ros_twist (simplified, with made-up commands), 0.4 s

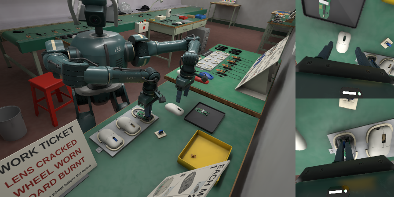R 360 127 48, 0 -1 -100, 41 -91 1, 6. L 372 319 105, 0 0 -100, 41 -91 0, 70. Base. Camera 931 -212 601, -71 41 -57, 46 89 7

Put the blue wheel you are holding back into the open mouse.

right_twist: {linear: {x: -0.002, y: 0.000, z: -0.002}, angular: {x: 0.00, y: 0.00, z: 0.00}}
right_gripper: {position: 0.016}
left_twist: {linear: {x: -0.013, y: -0.006, z: -0.022}, angular: {x: 0.00, y: 0.00, z: 0.00}}
left_gripper: {position: 0.070}
cmd_vel: {linear: {x: 0.000, y: 0.000}, angular: {z: 0.000}}
